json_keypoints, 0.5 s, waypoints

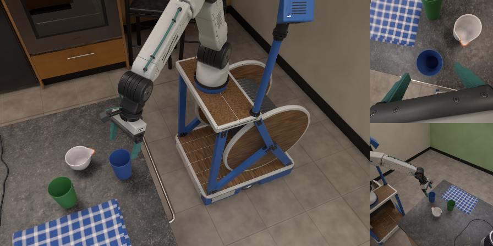R 769 366 143, 33 15 -93, 41 -91 0, 100. Camera 816 959 938, -26 -59 -77, -93 38 3
{"arm": {"points": [729.5, 348.3, 255.0, 744.3, 420.6, 143.0, 793.5, 311.2, 143.1]}}

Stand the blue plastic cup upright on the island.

{"arm": {"points": [760.6, 367.7, 181.5, 775.4, 440.0, 69.4, 824.6, 330.5, 69.6]}}
